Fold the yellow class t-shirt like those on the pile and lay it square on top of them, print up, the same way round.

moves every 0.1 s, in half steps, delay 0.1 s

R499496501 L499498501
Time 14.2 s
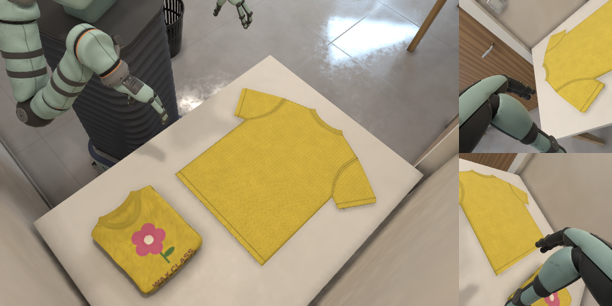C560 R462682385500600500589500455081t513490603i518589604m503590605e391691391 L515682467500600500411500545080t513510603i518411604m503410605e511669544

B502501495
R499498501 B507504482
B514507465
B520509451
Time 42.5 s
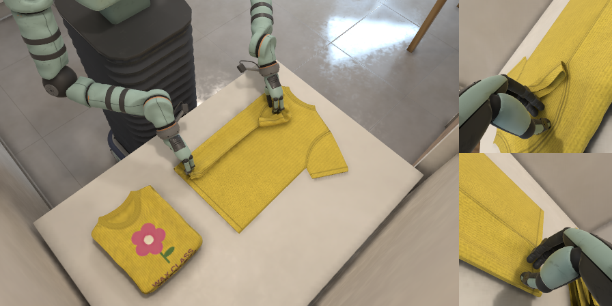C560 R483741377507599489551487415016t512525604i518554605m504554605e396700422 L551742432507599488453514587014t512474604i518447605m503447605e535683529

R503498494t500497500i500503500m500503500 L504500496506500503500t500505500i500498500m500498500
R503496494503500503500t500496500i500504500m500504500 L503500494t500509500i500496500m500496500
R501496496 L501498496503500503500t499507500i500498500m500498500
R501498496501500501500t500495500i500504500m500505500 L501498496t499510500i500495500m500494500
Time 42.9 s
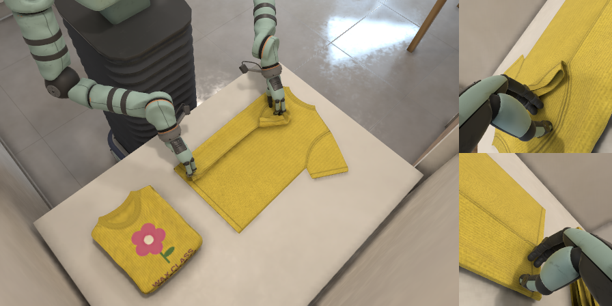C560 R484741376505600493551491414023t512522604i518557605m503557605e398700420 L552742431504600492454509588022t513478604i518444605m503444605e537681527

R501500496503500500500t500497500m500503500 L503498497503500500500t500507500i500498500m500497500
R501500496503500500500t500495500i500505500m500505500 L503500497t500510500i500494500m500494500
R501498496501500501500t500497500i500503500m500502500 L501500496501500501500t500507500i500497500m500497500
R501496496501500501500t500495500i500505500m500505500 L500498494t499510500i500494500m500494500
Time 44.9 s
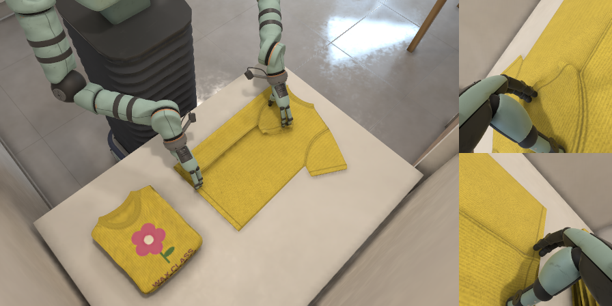C560 R487742371502600497551496414076t513492604i518581605m503581605e403699416 L555742425501600497454504589079t513509603i518418606m503416605e539680519

Rt500501500 L501498496500500500500
Rt500503501 L501498496t500504498i500496499m501495499
Rt500503501 L501498496t500502498
R499500499t500504501 L500500497t500501499i500496499m501496500
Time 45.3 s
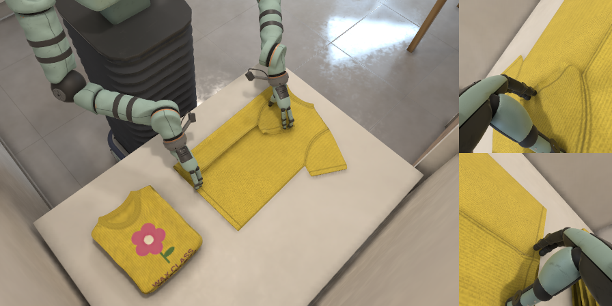C560 R487742371502600496551496414077t513492604i518581605m503582605e403699416 L556742424501600497454503589080t513513602i518414605m503410605e540680518

Rt500504501 Lt500499500m500500501
R499498501t500504501 Lt500497501
Rt500504500 L499500499t501495502m499502500
Rt500504500 Lt501493503m499502500
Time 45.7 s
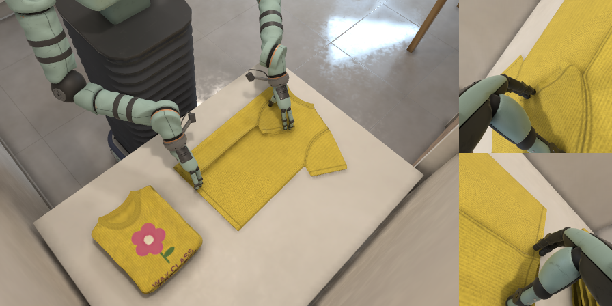C560 R487742371502600497551496414074t513495604i518581605m503582605e403699416 L556743424501600497454504589080t513513601i518412605m504408605e540680517

R499500499t500504500 Lt501492503m499502500
Lt501492502m500502500
Lt501492502m500502500
R499500501 Lm500502500
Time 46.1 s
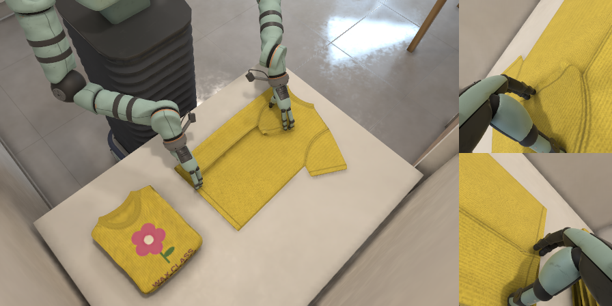C560 R487742371502600497551496414071t513497604i518581605m503582605e403699416 L556742423501600497454503589080t513509603i518412605m503410605e540680517

Lt501494501
L499500501
hold
R499500499 Lt500498500
Rt499501501 Lt500500499
hold
Lm501501501
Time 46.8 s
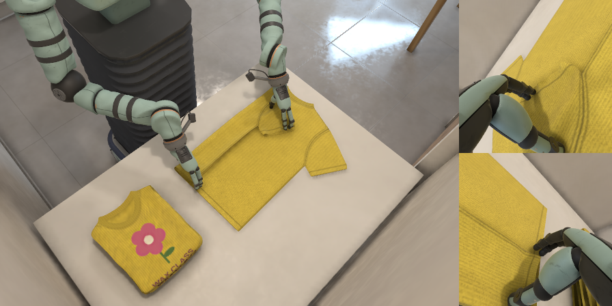C560 R487742371502600497551496414071t513497605i518581605m503582605e403699416 L556742424501600497454503589080t513506603i518412605m503411605e540680517

hold
Lm501500501
hold
R499500501t500501499
hold
Rt500500499 Lm500500499
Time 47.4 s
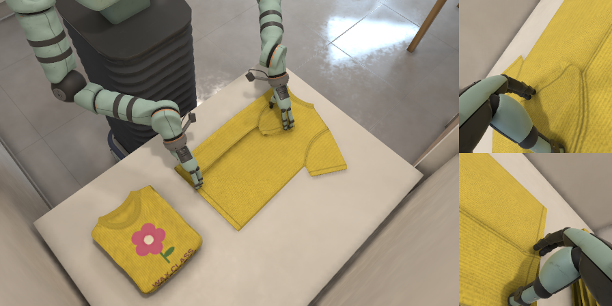C560 R487742371502600497551496414071t512498605i518581605m503582605e403699416 L556742424501600497454503589080t513507603i518412605m504410606e540680517

hold
hold
Lm499500500
hold
Rt500500501
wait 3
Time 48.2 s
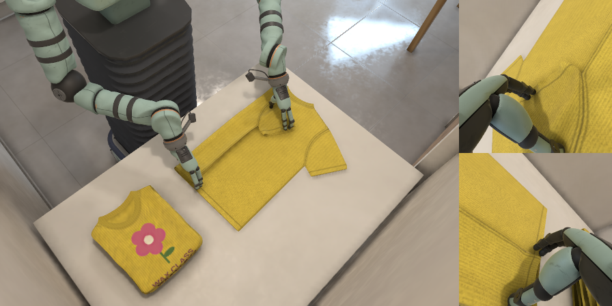C560 R487742371502600497551496414072t512497605i518581605m503582605e403699416 L556742424501600497454503589080t513507603i518412605m503410605e540680517

hold
hold
Lm500501500
hold
hold
Rt500500499
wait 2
Lm501500501
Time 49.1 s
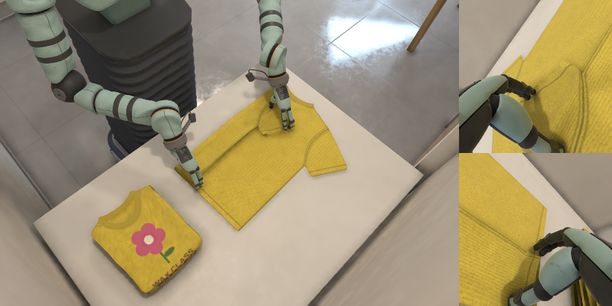C560 R487742371502600497551496414072t512497604i518581605m503582605e403699416 L556742424501600497454503589080t513507603i518412605m503411605e540680517

Rt501500500 L499502501
L499500501
hold
hold
Rt500500501
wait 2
Lm500500499
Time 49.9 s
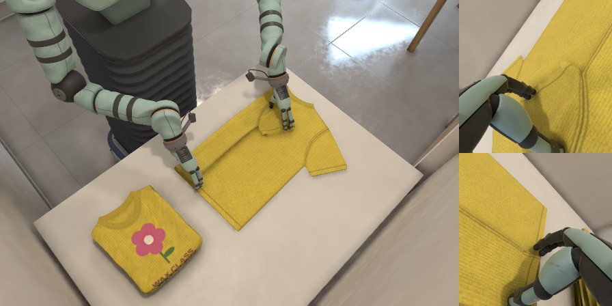C560 R487742371502600497551496414072t513497605i518581605m503582605e403699416 L556742424501600497454503589080t513507603i518412605m504410606e540680517

hold
hold
Lm499500500
hold
Lm499501500
Lm500501500
hold
Rt501499499
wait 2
Lm500500501
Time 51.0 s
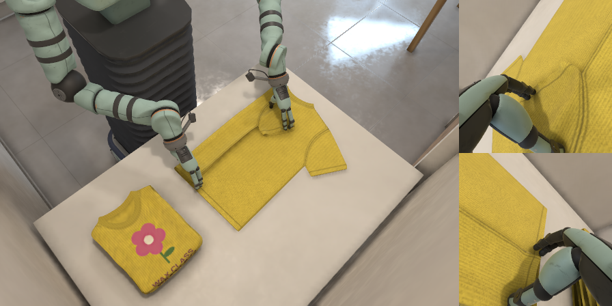C560 R487742371502600497551496414072t513497604i518581605m503582605e403699416 L556743424501600497454503589080t513507603i518412605m503411605e540680517

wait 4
Rt500500501
hold
hold
Rt500501500
Lm501501500
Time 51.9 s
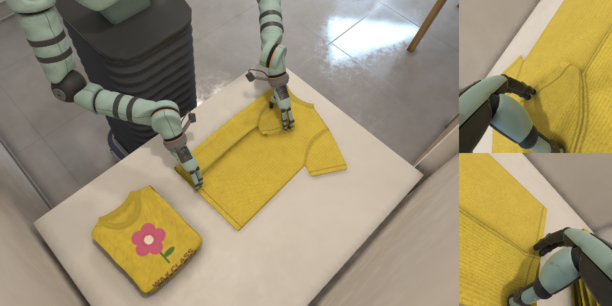C560 R487742371502600497551496414072t513497605i518581605m503582605e403699416 L556742424501600497454503589080t513507603i518412605m503410606e540680517

hold
hold
Lt499499500
Lm500500499
hold
hold
hold
hold
hold
Lm499500501
hold
hold
hold
hold
hold
hold
Lt500499500m500501500
hold
hold
hold
hold
hold
hold
Lm501500500
Lt501500500
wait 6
Rt501501500 Lm499500500
hold
hold
hold
Lm500501500
hold
hold
hold
hold
Rt500502501
hold
hold
hold
hold
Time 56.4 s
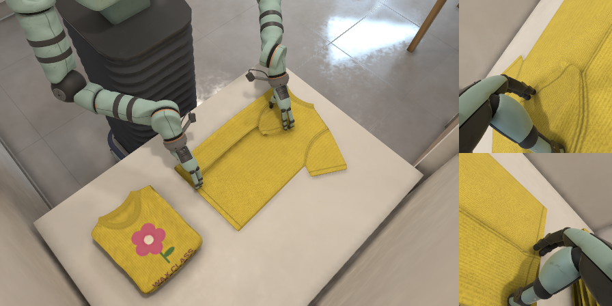C560 R487742371502600497551496414072t513497605i518581605m503582605e403699416 L556743424501600497454503589080t514507602i518412605m504410605e540680517

Lm501500500
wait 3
Rt501501500
Lm499500501
hold
hold
Rt500501500
hold
R499498499t501500500i500501500 Lt500494503i500504501m500506500
R499492499 L500492500m500507499
R499484499e495498487 L500484500t499493502m500508499
R500480500e495494479 L500482500m500504499
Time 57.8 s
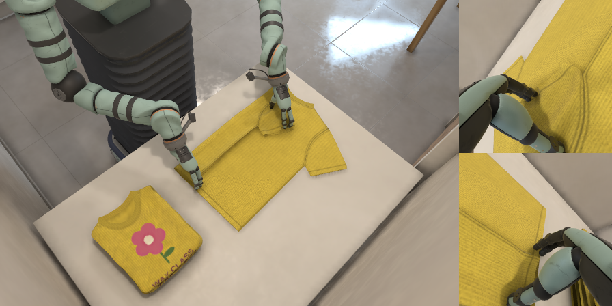C560 R487741371502600497551496414072t513497605i518582605m503582605e403699416 L556742424501600497454503589074t514504605i518418606m503416605e540679517

R501478499t499502500i500497500m500498500e499494483 L501480499500498500500t499498501m500502500
R503478497503504500500t499505501i500497501e510496493 L504476496500496500500t500502500i500498499
R505478494503508500500t499502500i500498500m500497500e517498497 L505478494500492500500t500500499i500498499m500503501
R512478490501510501500t500504500i500498500e521494487 L510478490501492501500m500503500
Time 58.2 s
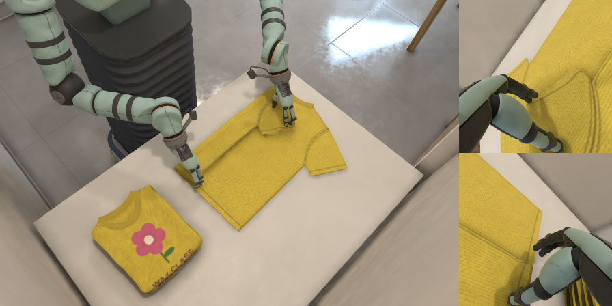C560 R488737370502600498549497413068t513500605i518580606m503580605e403698413 L557738423501600497452503587069t513501605i518420607m503419605e541678517

R515478487501510501500t500512500i500492500m500496500e523490478 L514478485503492500500t500498499i500501498m500505500
R519478482500510500500t500503499i500497499m500496500e529488478 L519478482503492500500t500501500i500500499m500501500
R523480478500510500500t500502500i500499500m500498500e532484475 L522478479501490501500t500492501i500499500m500503500
R527478476501510501500t500512499i500492500m500493500e536478465 L527478476500490500500t500496500i500497499m500503500
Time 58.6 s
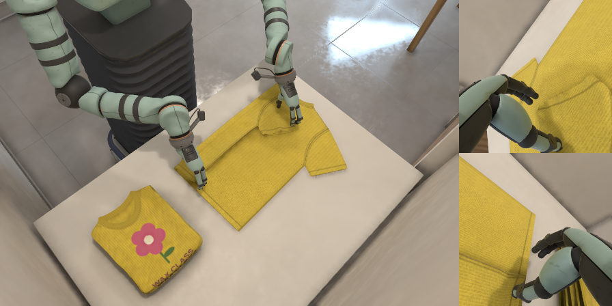C560 R492733366501600498542498409056t513506605i518575605m503576605e408696410 L561734419501600499446501584065t513500604i518421606m503422605e542677513

R530478473501510501500t500502500i500495500m500495500e538474462 L532478475501492499500i500504499m500505500
R534478469503508500500t500501500e543474469 L533476471500492500500t500498500m500505500
R537478466501508499500t500505500i500497500m500496500e547470470 L536476468500492500500t500496500m500505500
R541478465500510500500t501513499i500493500m500495500e551462466 L540476466503492500500i500506499m500505500
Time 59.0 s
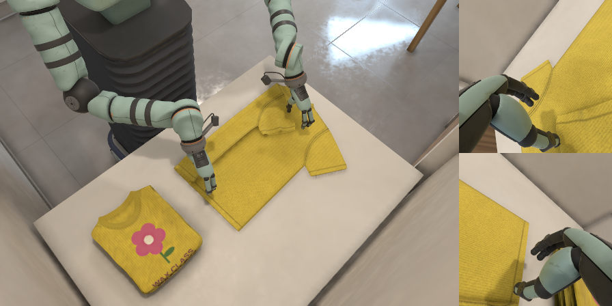C560 R499729360501600500536500407048t513510605i518570605m503571605e417691402 L568729413500600499440501580056t513495605i517425606m503427605e543675506

R538478465500510500500t500501500i500499500m500499500e547458462 L537478466503492500500i500503500
R522486479t500496500i500501500m500499500e527472474 L521486481t500497500i500504500
R504492496 L504492496499498499500t500498500
Ri500501500 Lt500490499i500507499m500504499
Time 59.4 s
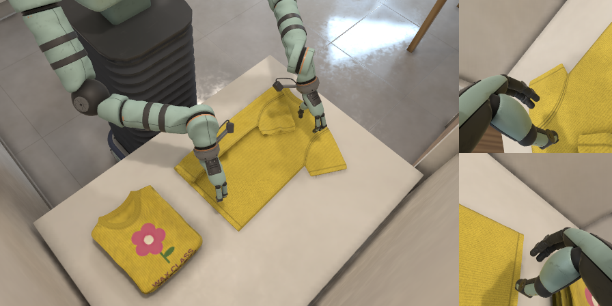C560 R506726354500600500531500405042t513513605i518568605m503568605e426683396 L574726407500600501437499578048t513491605i517429606m503431605e544671497

R496496502500500500500 L497496503t500499500i500502500m500501500
Rt500499500 Lt500495500i500504500m500502500
Lt500503500i500499500m500498500
hold
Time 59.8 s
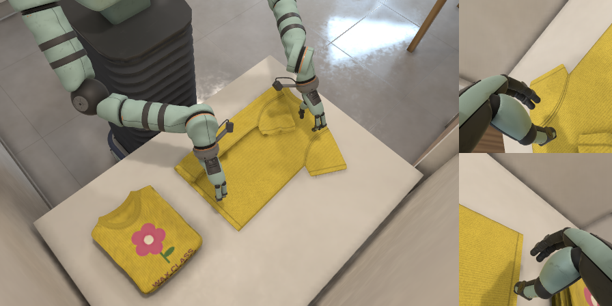C560 R506726354500600500531500405044t513511605i518568605m503568605e426683395 L574726407500600500437500577040t513486605i517433605m504433605e544671498

R499496501 Lt500503500
hold
hold
Re503510497 L499494501e506508500
R499496501 Le507512501
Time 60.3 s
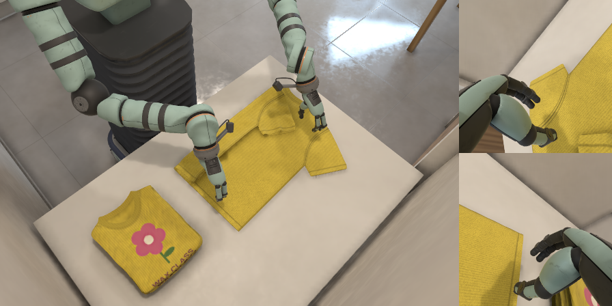C560 R506726354500600500531500405045t513511605i518568605m503568605e426683396 L574726407500600500437500578044t513489605i517432605m503432605e544671498

Re503522497 Le509516503
Re503522497 Le510516501
R497494500e504528496 Le511520502
Re506530497 Le511522502
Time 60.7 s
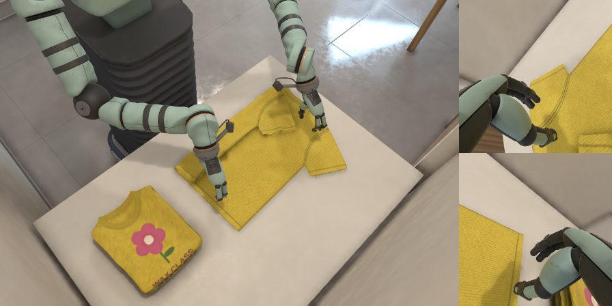C560 R506726354500600500531500405045t513511605i518568605m503568605e426688395 L575726407500600500437500577044t513489605i517432605m503432605e546674498

Re508534497 Le513526501
R499496501e510536495 Le516528501
Re511540494 L499494501e516530501
Re513542495 Le517530499
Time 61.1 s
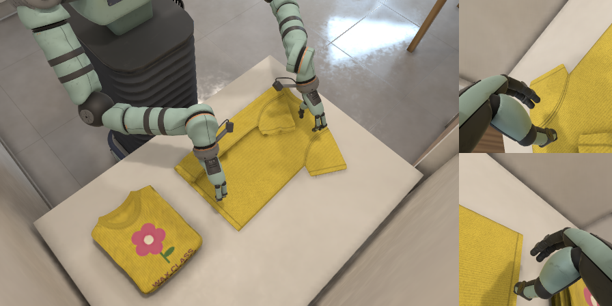C560 R506726354500600500531500405045t513511605i518568605m503568605e427696394 L575726407500600500437500578044t513489605i517432605m503432605e549680499

R499494501e515544498 Le518530498
Re518544498 Le518530498
Re520542496 Le520530496
Re521542498 Le518532495
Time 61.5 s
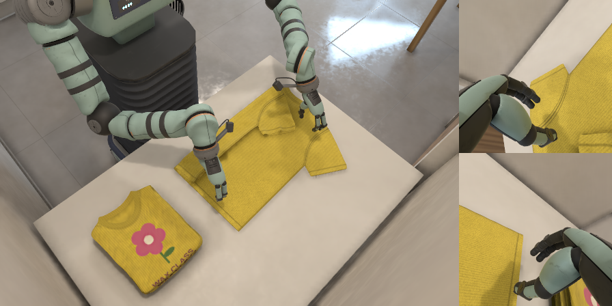C560 R506726354500600500531500405045t513511605i518568605m503568605e429706394 L575726407500600500437500578044t513489605i517432605m503432605e553687500

Re523544499 Le518532495
Re527544500 Le520530494
R499496501e530544500 L497496500e519530491
Re531544502 Le519530491
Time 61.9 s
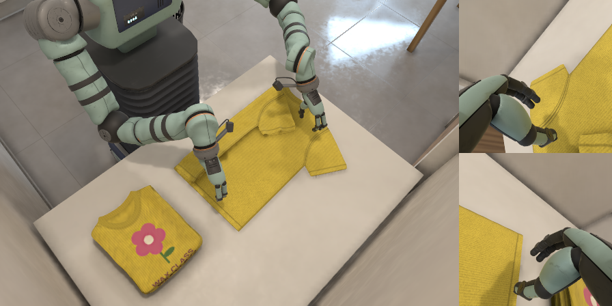C560 R506726354500600500531500405045t513511605i518568605m503568605e434716394 L574726407500600500437500578044t513489605i517432605m503432605e557694499

Re534542502 Le521530489
Re535542503 Le521530489
Re538540503 Le521530489
R499498501e541540506 Le522528488
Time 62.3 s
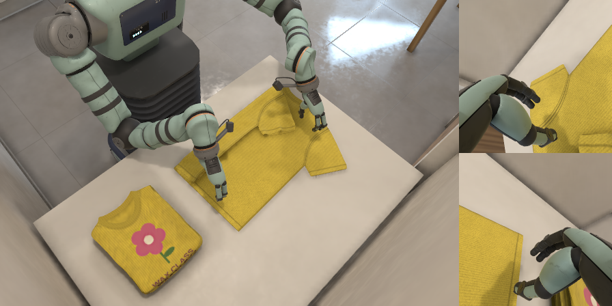C560 R506726354500600500531500405045t513511605i518568605m503568605e441726395 L574726407500600500437500578044t513489605i517432605m503432605e562701498

Re540536507 L497498500e521526487
R497498500e534528504 Le517522488
Re527520503 Le512516490
R499500499
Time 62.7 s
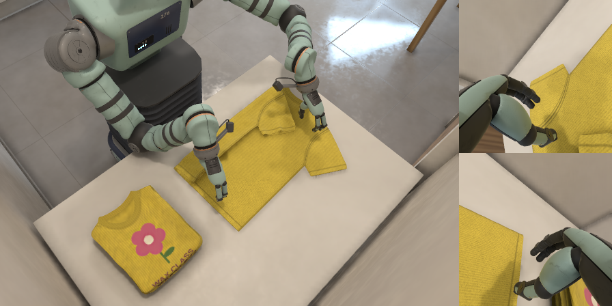C560 R506725354501600500531500405045t513511605i518568605m503568605e450733397 L574725407501600500437501578044t513489605i517432605m503432605e566706496

hold
hold
R497498503
hold
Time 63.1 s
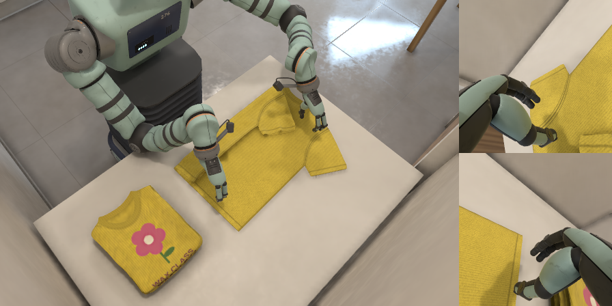C560 R506725354500600500531500405045t513511605i518568605m503568605e450733397 L575726407500600500437500578045t513489605i517432605m503432605e566706496

hold
Re486498471
Re470490442
Re461482428 L497498500
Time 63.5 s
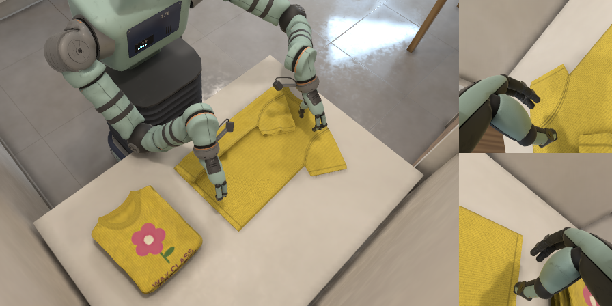C560 R506725354500600500531500405045t513511605i518568605m503568605e449733395 L574726408500600500437500578045t513489605i517432605m503432605e566706496

R497498497501500499500e459472421
Re456460415
Re452442408
R497496503e451422403
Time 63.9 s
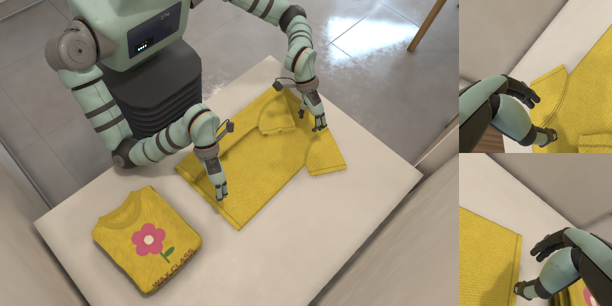C560 R506726354500600499531499405045t513511605i518568605m503568605e440728379 L574726407500600500437500578045t513489605i517432605m503432605e566706496

Re456406407
Re463394419
R496496499e474410443
Re488454475
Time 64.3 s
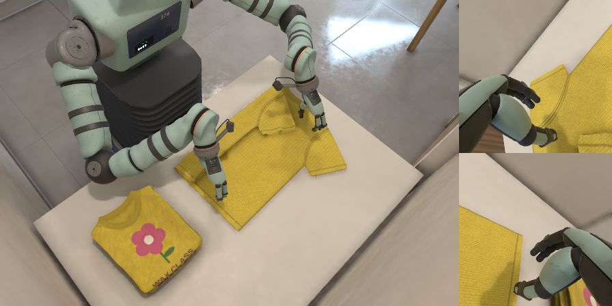C560 R506726354500600499531499405045t513511605i518568605m503568605e431708360 L574726407500600500437500578045t513489605i517432605m503432605e566706496

hold
hold
hold
R512500487500502500500 L523500478500498500500t500499500i500501500m500501500
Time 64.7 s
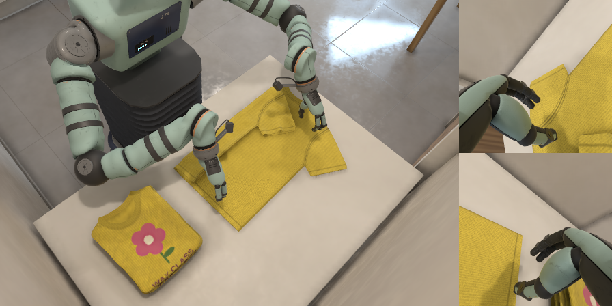C560 R506725354501600500531500405045t513511605i518568605m503568605e429702356 L574726407500600500437500578045t513489605i517432605m503432605e566706496

R526504475t500505500i500497500m500499500 L547502456500494500500t500496499i500503500
R530508471500502500500t500502500i500498500m500498500 L552506450500492500500t500498500i500502500m500502500
R529508472500504500500t500506500i500496500 L549508453499494499500t500496500i500502500m500501500
R526508475500504500500t500501500i500498500m500498500 L542508457499494499500t500490499i500507500m500504500
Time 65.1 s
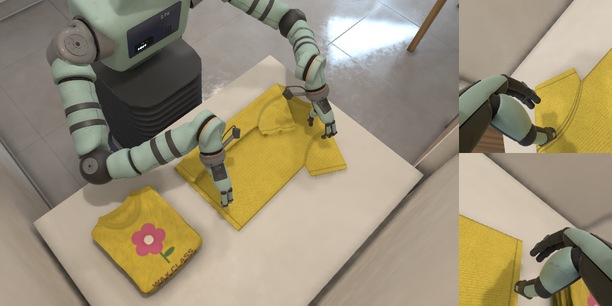C560 R511727349500600500530500404041t513513605i518566605m503567605e432703357 L582727400500600501434499575041t513487604i517434605m503433605e565705489

R522510479t500504500i500497500 L538508462499492499500t499500500i501500500m500501500
R518510481499502499500t500509498i500493499m500496499 L533508468499492499500t500495500i500504500m500502500
R516512485499504499500t500500499i500499500m500498500 L526510475499494499500t500504500i500499500m500501500
R514514488t500498500 L522514479t500502500
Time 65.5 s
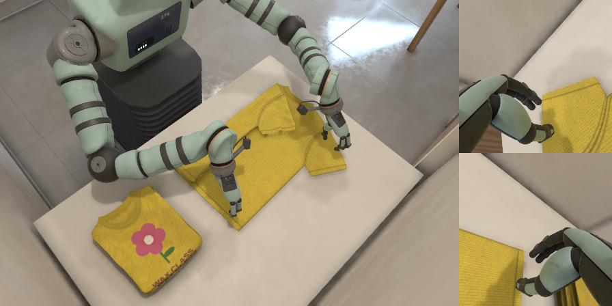C560 R516730344500600500527501404034t513517604i518563605m503565605e437702359 L591730391499600500430499572034t513483604i518436605m504435605e563703480

R512516490 L519516482
R511518491 L515518487
R508520491500500500500 L511520488
R505522494 L508522491
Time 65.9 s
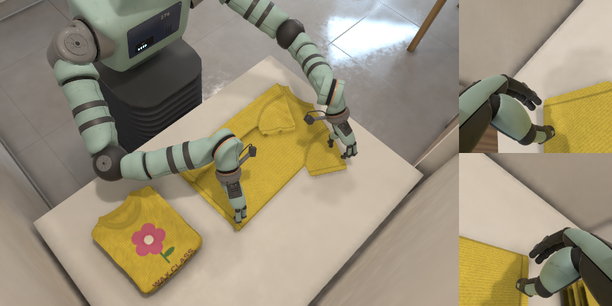C560 R520734341500600500526500403035t513516604i518563605m503564605e439703360 L596734387499600500430500571035t513484604i518437605m504436605e562702475

R504522498 L505522494
R500512500 L501512499
R499502501 L499502501
hold
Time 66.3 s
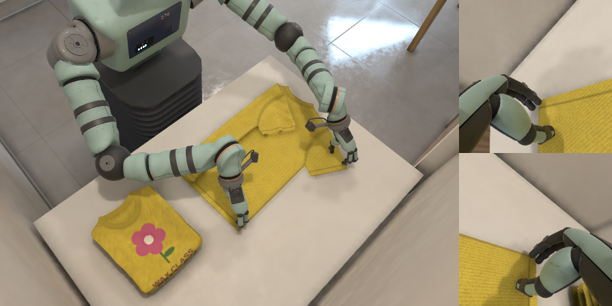C560 R521739340499600500526501403035t513515604i518563605m503564605e440705361 L598739385500600500430500571035t513484604i518437605m504436605e560703473

hold
hold
hold
R497504500499500499500 L497502500500500497500t500501500
R496510499496500499500 L496508499
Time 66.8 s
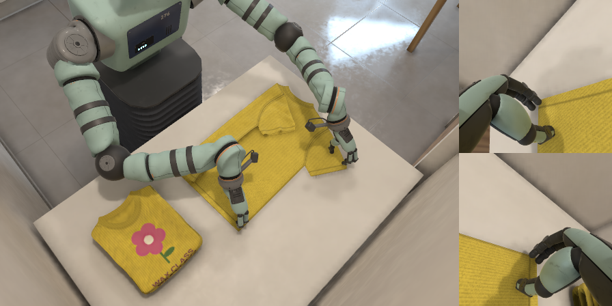C560 R521739340500600500526500403035t513515604i518563605m503564605e440705361 L598739385500600500429500571035t513484604i518437605m504436605e560703473

R494510497496500499500 L494510500497500497500
R496510499497500497500 L494510500
L497506500
hold
